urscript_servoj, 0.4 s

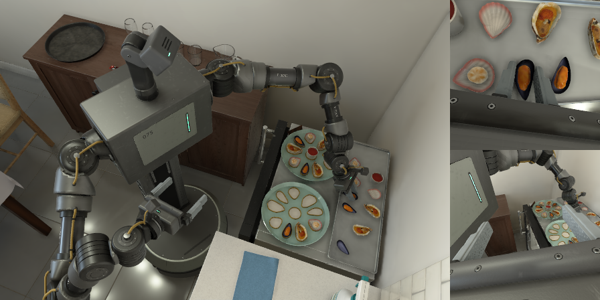R joints 62 37 -20 132 -63 34 -96, 350 -79 420, -28 93 -24, 93 33 17, 110. L joints 84 61 -122 89 -25 -28 -51, 597 534 -5, 57 19 -80, 32 -95 0, 28. Torso joints 837. Base. Camera 731 -246 1256, -42 34 -84, 62 78 0
servoj([1.0777, 0.6437, -0.3568, 2.2969, -1.1007, 0.5942, -1.6674]) # right
rq_move(0) # right
servoj([1.4613, 1.0636, -2.1297, 1.5534, -0.4313, -0.4917, -0.8847]) # left
rq_move(190) # left
set_torso([0.837])
set_base([0.000, 0.000, 0.0000])

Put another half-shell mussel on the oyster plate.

servoj([1.0764, 0.6452, -0.3562, 2.2953, -1.1008, 0.5962, -1.6698]) # right
servoj([1.5614, 1.0659, -2.0641, 1.6826, -0.6954, -0.5882, -0.6635]) # left
rq_move(198) # left
set_base([0.000, 0.000, 0.0001])
